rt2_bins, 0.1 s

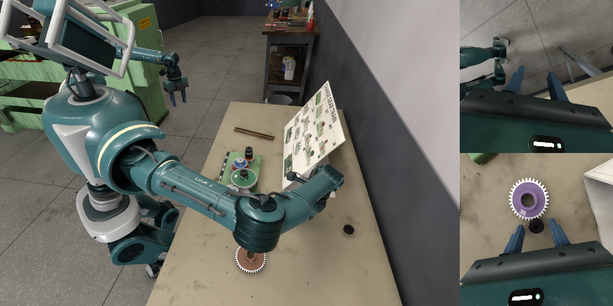R 405 -468 22, -11 23 -97, 90 43 0, 50. L 419 292 132, 0 0 -100, 100 0 0, 46. Base. Camera -33 -674 687, 47 59 -66, 77 -64 -3

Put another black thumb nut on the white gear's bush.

0 128 128 128 128 128 128 139 128 128 128 128 128 128 147 128 128 128
